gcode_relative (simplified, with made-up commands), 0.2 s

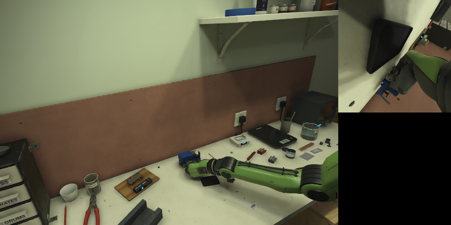R 643 -396 24, 62 -75 -23, 69 67 -29, 0, tips 17 36 107, 19 54 108, 6 43 68, -10 41 60. Camera 346 354 652, 43 -81 -40, -89 -45 -6

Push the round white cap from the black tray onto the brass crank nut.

G91 G1 X3.1 Y-3.1 Z-2.8
